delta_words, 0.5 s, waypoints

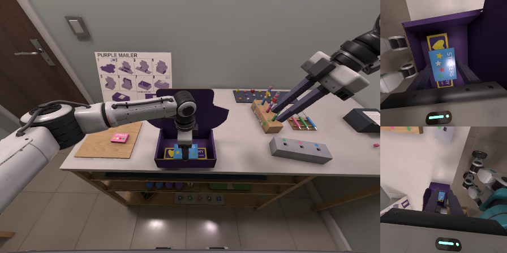R 275 287 311, -43 90 0, 0 0 -100, 29. L -18 513 319, -1 100 0, 0 0 100, 82. Base. Head 0 48. Camera 1327, 0 74 67, 100 0 0

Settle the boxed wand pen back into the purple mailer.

R right 0 L left 20 up 2 tipaway 0 close 1 B500500500 E499500
